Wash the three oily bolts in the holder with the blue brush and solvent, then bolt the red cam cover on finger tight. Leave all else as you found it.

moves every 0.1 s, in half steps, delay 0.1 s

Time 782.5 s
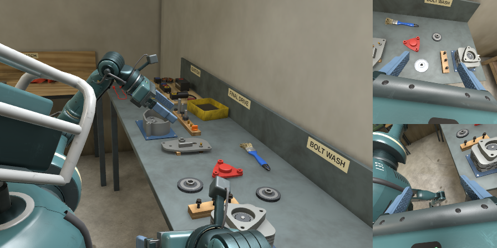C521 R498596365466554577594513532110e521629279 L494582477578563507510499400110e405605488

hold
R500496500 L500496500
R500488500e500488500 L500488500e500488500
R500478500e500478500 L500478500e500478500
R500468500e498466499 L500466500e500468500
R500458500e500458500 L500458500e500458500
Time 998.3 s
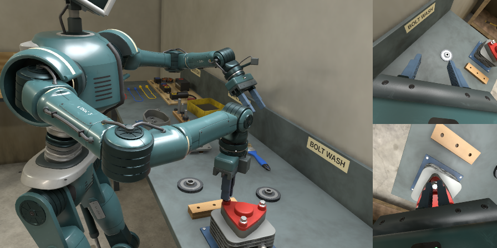C521 R531619434500600499556501583012e477565381 L564590517553571453434500425060e490567601

R500500500499620502500
R498500499497622501500
R498500499497622501500
R497500501499622502500
R497500501499620502500
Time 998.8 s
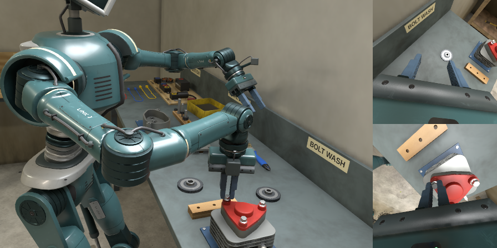C521 R531620434500600500599500488012e476567381 L564590517553571453434500425060e490567601

R496500500498622503500
R496500500498622503500
R496500500498620503500
R496500500498622503500
R494500501498620503500
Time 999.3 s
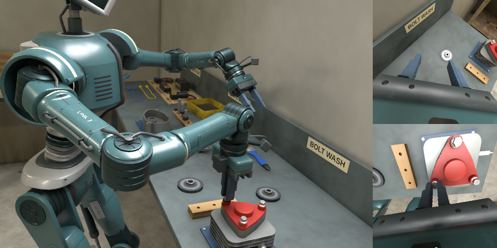C521 R532620434500600500535500406012e476570382 L564590517553571453434500425060e490567601

R494500501498622503500
R494502501499620502500
R494502501499620502500
R494502501498622503500
R496502502498622503500
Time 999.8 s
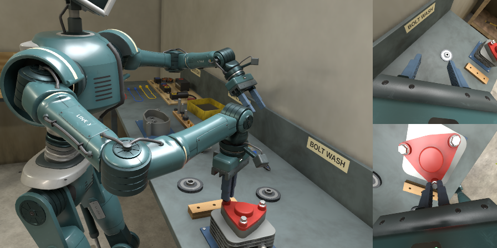C521 R532620434501600500434501425012e476573382 L564590517553571453434500425060e490567601

R495502504498622503500
R496502502499622502500
R496502502499614502500
R496502502499572502500
R498502503499528502500
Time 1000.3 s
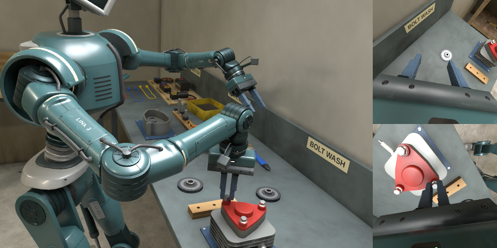C521 R531620434500600500403500523012e475576383 L564590517553571453434500425060e490567601

hold
R498502503502500501500
R500500500500500500500
hold
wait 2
R499500502502450501512
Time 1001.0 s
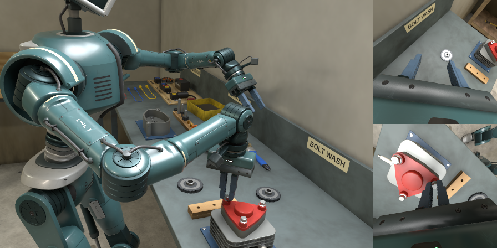C521 R531620434500600499407500536012e475576384 L564590517553571453434500425060e490567601

R498500503502402501500
R498500503503382499500
R499500502503380499500
R500500500503380499500
R501500498503380499500
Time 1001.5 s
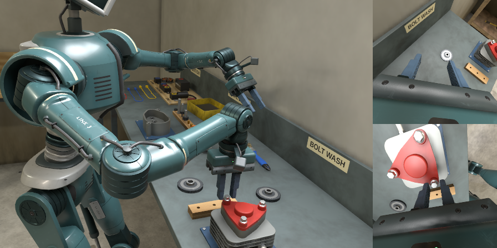C521 R531620434500600500404500470024e476574383 L564590517553571453434500425060e490567601

R501500498503378499500
R500500500501380498500
R500500500501380498500
R500500500503378499500
R500500500503378499500
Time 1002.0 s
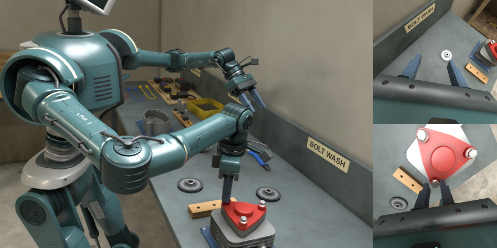C521 R531620434500600500482500402024e476571382 L564590517553571453434500425060e490567601

R500500500501378498500
R500498500501380498500
R500500500503380499500
R500500500503378499500
R500500500503378499500
